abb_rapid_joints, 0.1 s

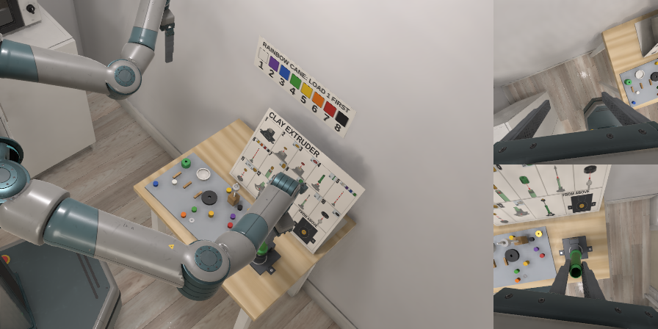R joints 76 49 -89 76 -97 78 -149, 676 -424 170, 0 0 -100, -7 -100 0, 27. L joints 66 -23 51 87 -64 -116 -50, 675 308 310, 0 0 -100, 0 -100 0, 128. Torso joints 806. Base. Camera 146 -857 1434, 39 44 -81, 85 -51 13
T_ROB_R: MoveAbsJ [75.6,49.2,-89.1,75.7,-96.9,78.0,-149.1], vmax, fine, tool0;
T_ROB_R: g_MoveTo 27.2;
T_ROB_L: MoveAbsJ [66.3,-23.5,50.9,86.8,-64.0,-115.6,-49.7], vmax, fine, tool0;
T_ROB_L: g_MoveTo 128.0;
Set_torso [806.4];
Set_base [0.0,0.0,0.0];

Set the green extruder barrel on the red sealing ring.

T_ROB_R: MoveAbsJ [75.0,49.0,-89.1,75.2,-97.1,77.4,-149.3], vmax, fine, tool0;
T_ROB_R: g_MoveTo 21.1;
